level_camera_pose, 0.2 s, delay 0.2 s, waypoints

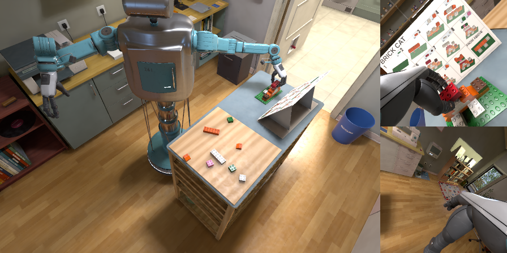R -527 657 615, 0 100 0, -8 0 -100, 96, tips 15 -12 123, 21 106 124, 4 106 125. L 561 996 1109, -1 100 0, -66 0 75, 28, tips 16 -23 124, 24 -66 125, 6 -65 126. Base. Camera 1099, -1 80 61, 100 1 0
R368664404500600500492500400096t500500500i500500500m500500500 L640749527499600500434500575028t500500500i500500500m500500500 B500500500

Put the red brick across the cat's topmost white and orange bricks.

L641753528500600501434500575013t499491499i499502500m500505498
